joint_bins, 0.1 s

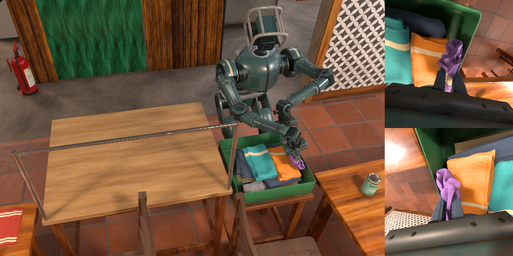R joints 86 10 -74 45 97 -90 -140, 598 -39 858, -9 37 -93, -11 -93 -35, 12. L joints 107 3 -106 85 95 -86 72, 471 -18 857, 21 20 -96, 12 97 23, 13. Torso joints 255. Base. Camera 1594 -974 2242, -68 25 -69, 33 94 1

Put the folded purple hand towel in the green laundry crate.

126 132 128 134 128 130 129 16 126 126 127 127 127 129 129 17 128 128 128 128
